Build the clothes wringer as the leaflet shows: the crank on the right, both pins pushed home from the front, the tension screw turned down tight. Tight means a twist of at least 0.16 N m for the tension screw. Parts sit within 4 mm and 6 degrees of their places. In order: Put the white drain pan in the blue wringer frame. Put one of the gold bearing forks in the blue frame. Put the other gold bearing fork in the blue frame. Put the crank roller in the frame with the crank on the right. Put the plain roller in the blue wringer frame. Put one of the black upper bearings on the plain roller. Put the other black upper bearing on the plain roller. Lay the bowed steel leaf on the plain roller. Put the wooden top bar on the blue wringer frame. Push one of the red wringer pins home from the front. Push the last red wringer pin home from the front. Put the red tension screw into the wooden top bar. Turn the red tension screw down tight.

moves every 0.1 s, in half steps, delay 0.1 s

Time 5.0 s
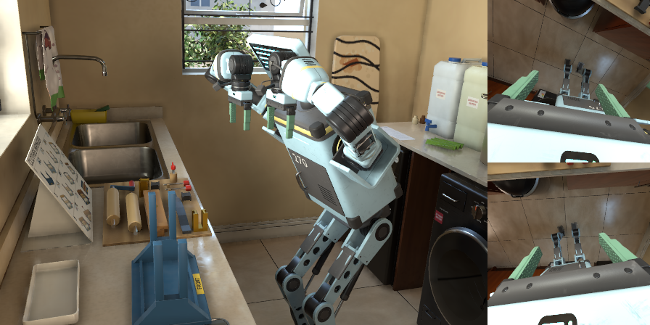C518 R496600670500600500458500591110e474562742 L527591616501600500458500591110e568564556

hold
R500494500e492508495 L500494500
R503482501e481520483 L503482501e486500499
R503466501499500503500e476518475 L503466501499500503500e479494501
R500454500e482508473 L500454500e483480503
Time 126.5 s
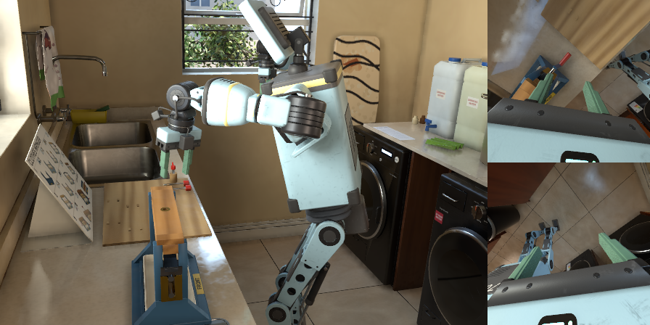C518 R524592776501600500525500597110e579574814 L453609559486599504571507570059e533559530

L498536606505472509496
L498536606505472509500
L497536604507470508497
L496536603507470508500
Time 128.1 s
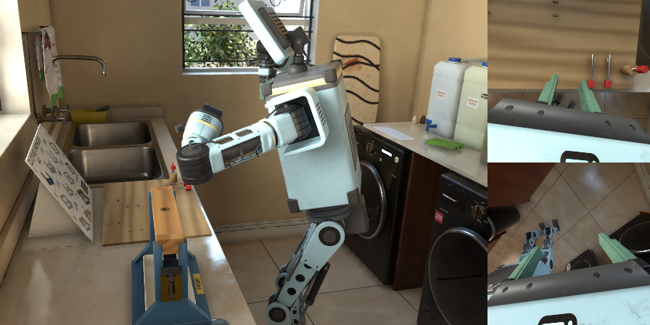C518 R524592776501600500525500597110e579574815 L451640650462592493490503599040e461602581

L500540574504478507500e470474583
L500548539e485484541
L502540511503498501497e494494510
L502520499502500499497
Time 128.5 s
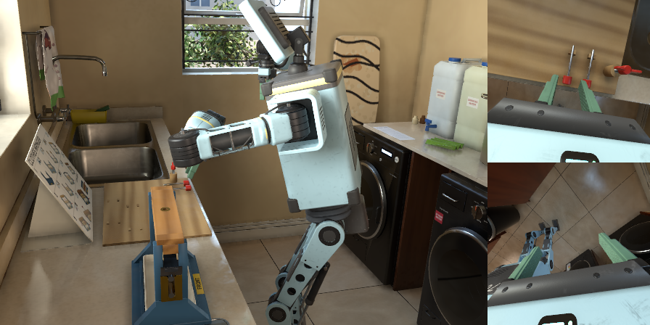C518 R524592776501600500525500597110e579574815 L451649663460591490477501597040e457598592

hold
hold
hold
hold
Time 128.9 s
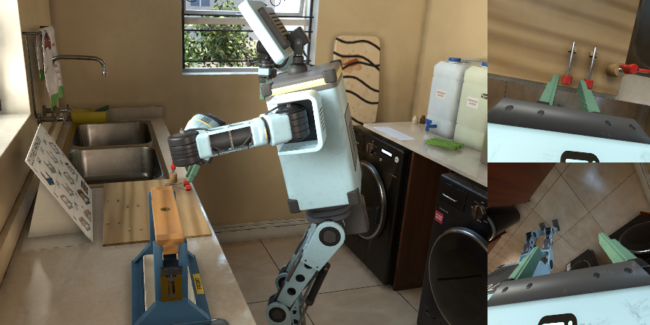C518 R524592776501600500525500597110e579574815 L451650663460591490477500597037e457598592

hold
hold
L497518499500498500500
L496536498501496502500
L498542497
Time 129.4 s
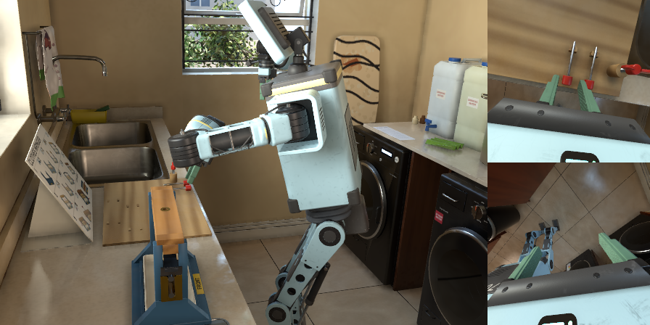C518 R524592776501600500525500597110e579574815 L451654663460591490476500597037e457600592

L499536498500498500500
L500522500
hold
hold
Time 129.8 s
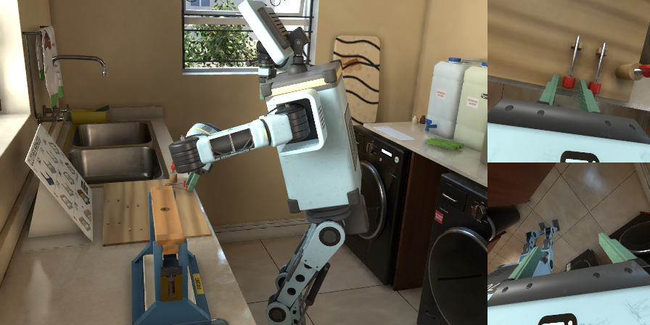C518 R524592776501600500525500597110e579574815 L451659663460591490475500597037e458603592

L500500500500500500463
hold
hold
hold
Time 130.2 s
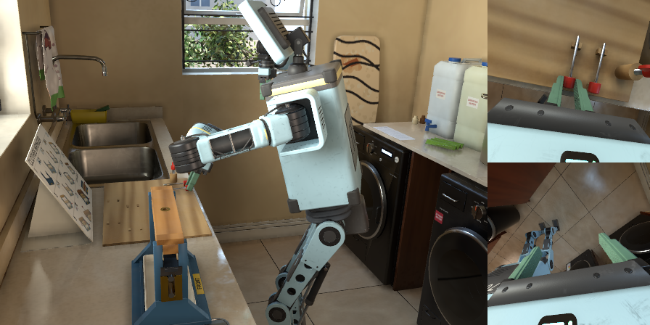C518 R524592776501600500525500597110e579574815 L451659663460591490475500597020e458603592

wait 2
L500474500
L500444500e493468500
L500416500e488436503
L499402498e485404502
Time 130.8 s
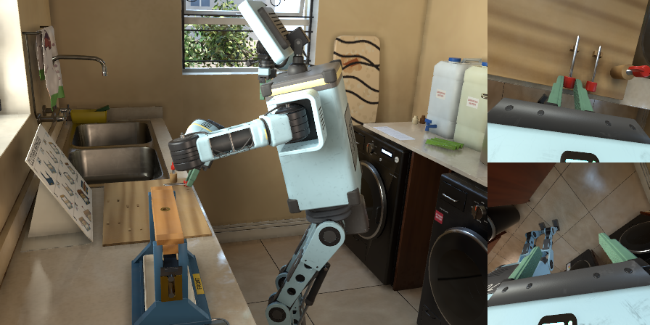C518 R524592776501600500525500597110e579574814 L450651663460591490475500597020e456596592

L498396485e493392488
L498400466e506396466
L497420439e520424435
L494442415e534460408
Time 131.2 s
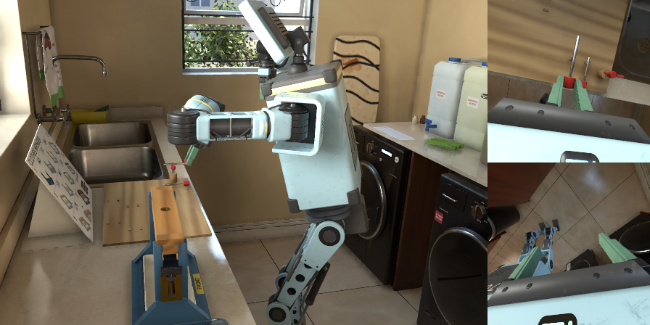C518 R524592776501600500525500597110e579574814 L450629658460591490475500597020e457575584

L491462398e546486394
L491474394500502500500e559494388
L494482392e569504389
L496480391e581504394
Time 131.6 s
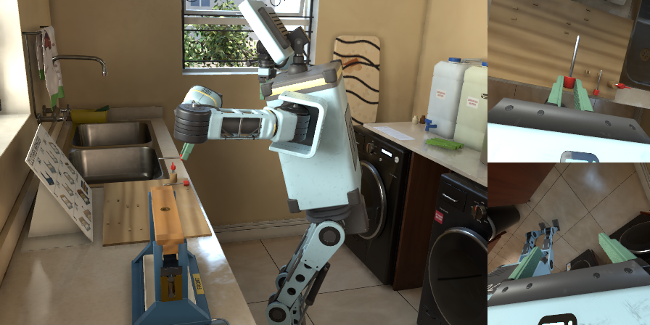C518 R524592776501600500525500597110e579574814 L448621636460591490476500597020e470573560

L499482392
L503480391
L510482392
L514480394
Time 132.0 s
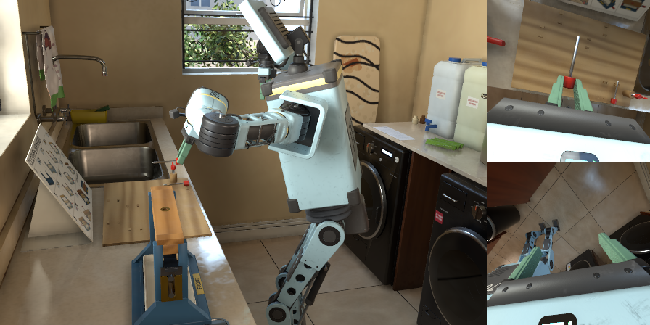C518 R524592776501600500525500597110e579574814 L448617612460591490476500597020e492576540

L519480395
L523480393499502498500
L530480394
L534480396
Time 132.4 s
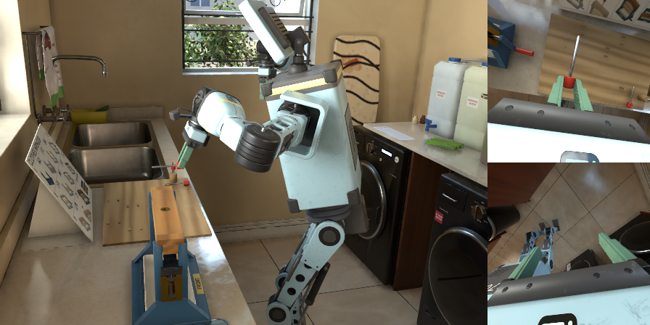C518 R524592776501600500525500597110e579574814 L453613589461591491477500597020e518581529

L535482398e615532483
L538482399
L538482399
L538482399
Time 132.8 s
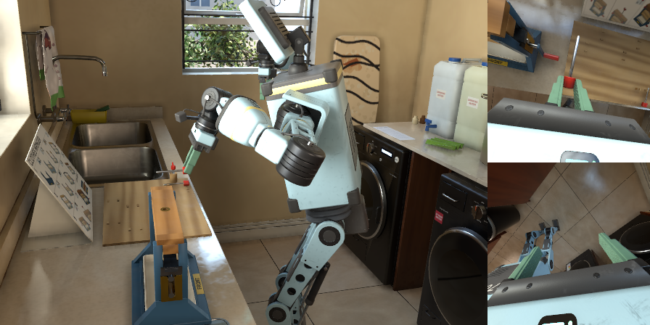C518 R524592776501600500525500597110e579574814 L460608566461591491477500597020e542587527

L538482399e579528511
L539482398500502500500e569528515
L537482397e555524514
L537480397
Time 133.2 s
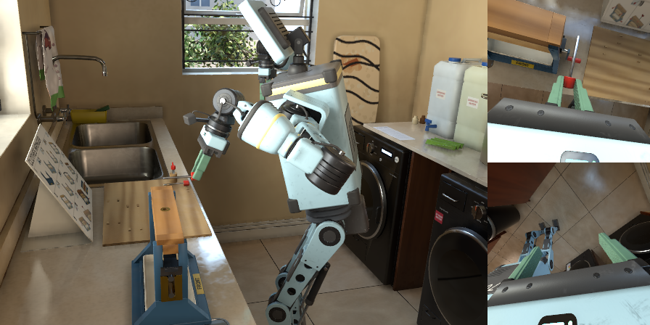C518 R524592776501600500525500597110e579574814 L469604544460591492478499598020e557592530

L538482399e542494512
L538480399e544482511
L538480399
L538480399498500501500
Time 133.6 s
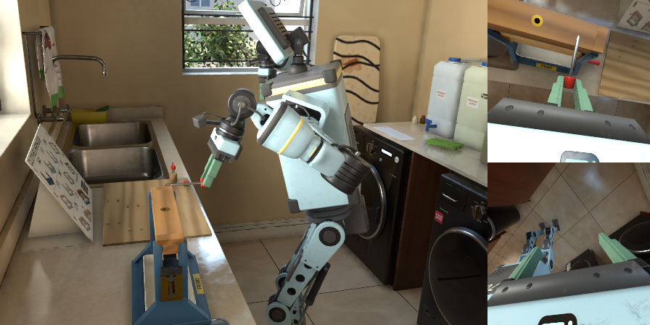C518 R524592776501600500525500597110e579574814 L477600521460592492478499598020e565590532

L537482397
L537482397497500499500e496492498
L537482397e490484494
L536486400e498464497
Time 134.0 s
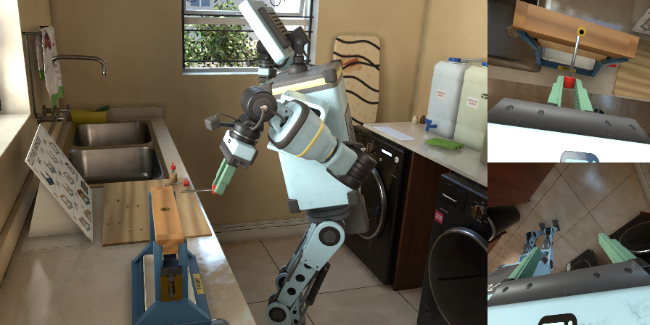C518 R524592776501600500525500597110e579574814 L485596499460591492479499598020e566588532

L534502405e499468498
L531526414
L517562443
L506588475
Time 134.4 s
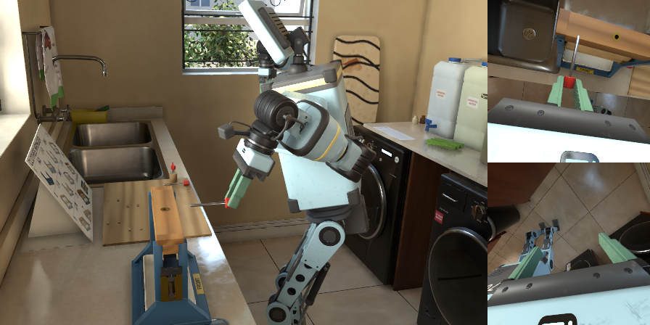C518 R524592776501600500525500597110e579574815 L493599480460591492479500598020e566585532

L501582495500502500500
L500558500500502500500
L498530501
hold
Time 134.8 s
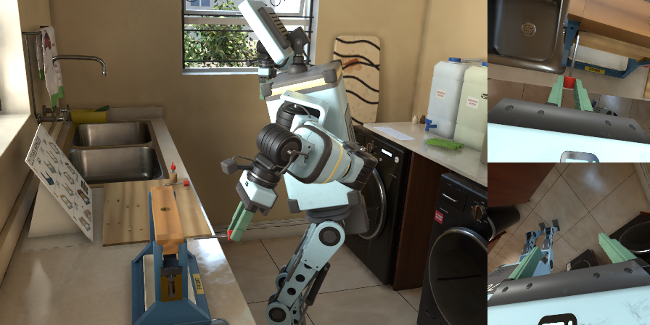C518 R524592776501600500525500597110e579574815 L493614478461592492480500598020e568591533

hold
hold
L499498494
L499498487
L500498484
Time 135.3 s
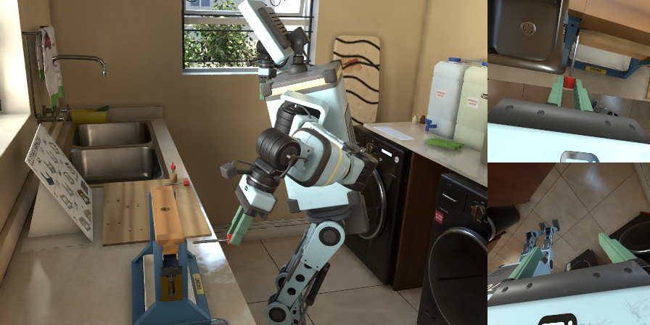C518 R524592776501600500525500597110e579574815 L493614477461592492479500598020e567590533

L499498487499498503500
L495498491
L491498496
L486500496
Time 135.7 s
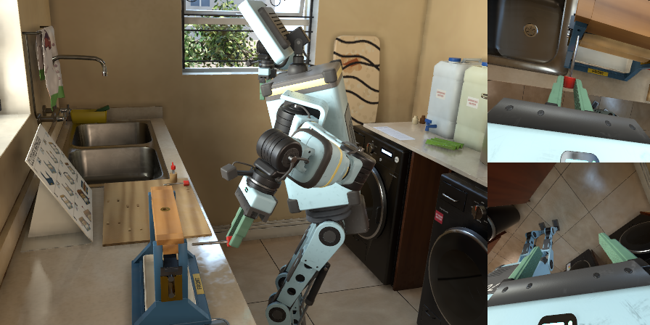C518 R524592776501600500525500597110e579574815 L492614475459591491479500598020e566590532

L488500495
L489500497
L487500498
hold
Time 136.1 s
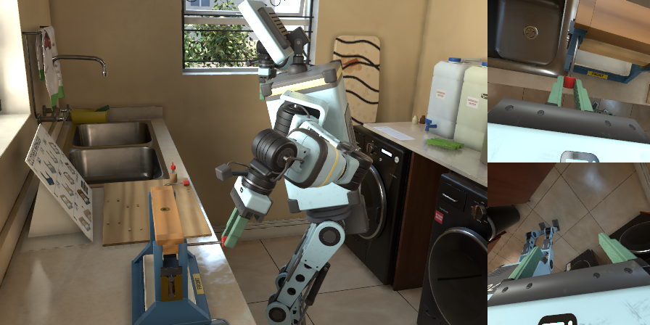C518 R524592776501600500525500597110e579574815 L490614474460591491479500598020e563589531

hold
hold
hold
hold
L482498497
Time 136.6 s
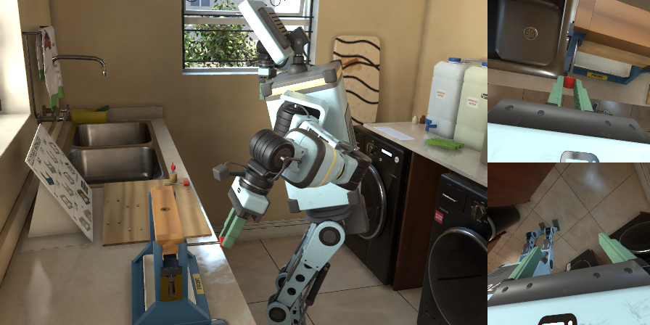C518 R524592776501600500525500597110e579574815 L489614474460591491479500598020e563589531

L465498493
L455500492
L457500491
L459498489
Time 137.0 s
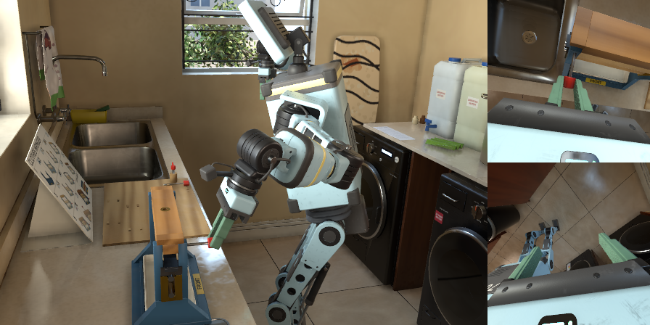C518 R524592776501600500525500597110e579574815 L481614472460591491478500598020e556587529

L460498491
L466500494
L476500495
L484500496
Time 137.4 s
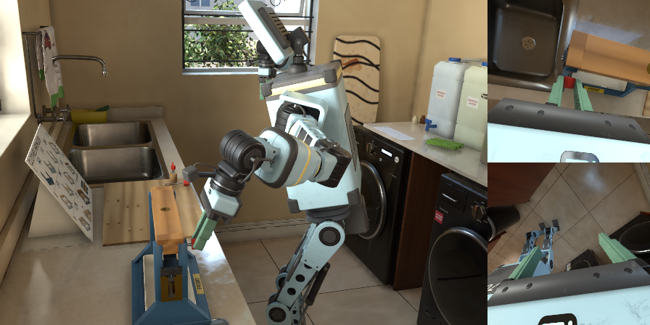C518 R524592776501600500525500597110e579574815 L474614471460591491478500598020e550586528

L486498496
L492498498
hold
hold
L496500498500500500520
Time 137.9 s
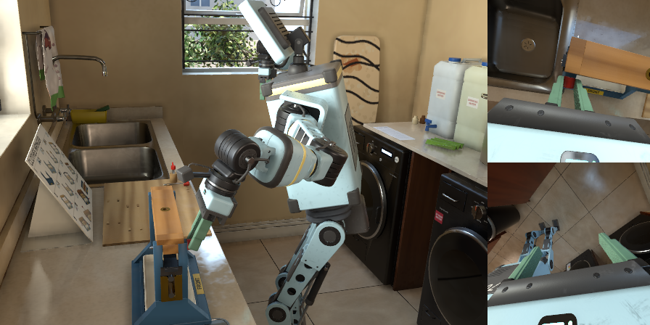C518 R524592776501600500525500597110e579574815 L472614470460591491479500598020e548585527

hold
hold
hold
hold
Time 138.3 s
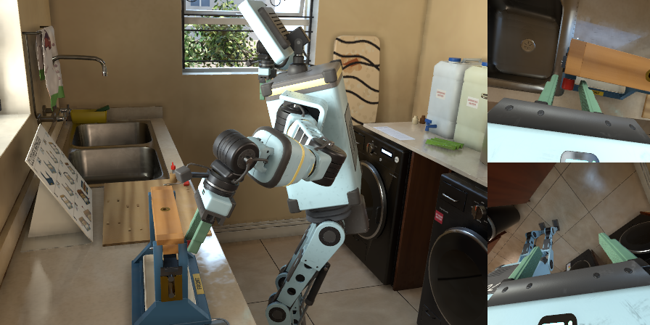C518 R524592776501600500525500597110e579574814 L471614470460591491479500598040e547585527

hold
L511488503
L530466508
L535444516e526496505
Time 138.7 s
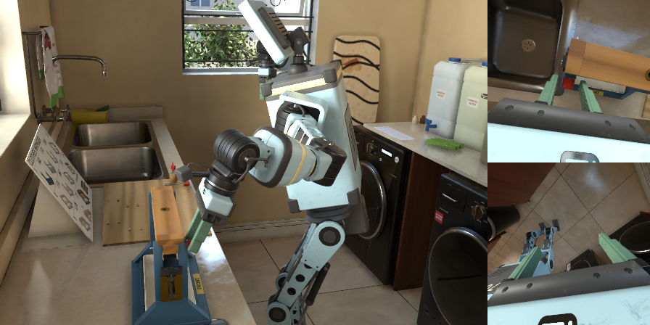C518 R524592776501600500525500597110e579574815 L473612470460591491479500598040e549585528

L520428530e513492502
L497446553
L481488581
L475518599500500500500
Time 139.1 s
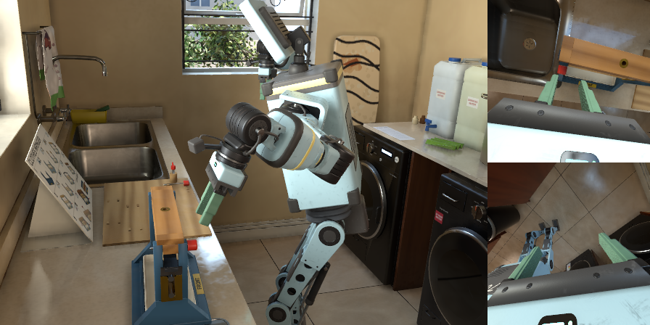C518 R524592776501600500525500597110e579574814 L476600479460591491478500598040e554584528

L474526606
L474528609
L473528607e515516505
L473528607e507514503
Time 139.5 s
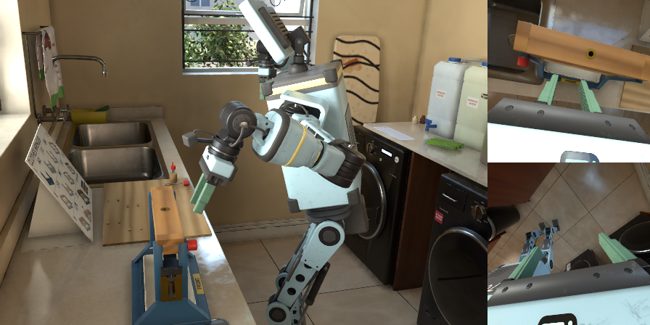C518 R524592776501600500525500597110e579574814 L471606502460591490478501598040e560588530

L473526607e501510502
L473526607502500499500e495504499
L473528607e484500496
L473526607e480496493
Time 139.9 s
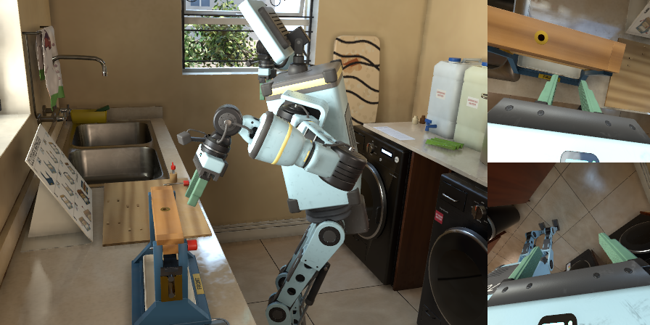C518 R524592776501600500525500597110e579574814 L465611525460591490478501598040e559589530

L473526607e467494492
L473526604e459492489
L473526604e447488489
L474526606500498500500e437486488
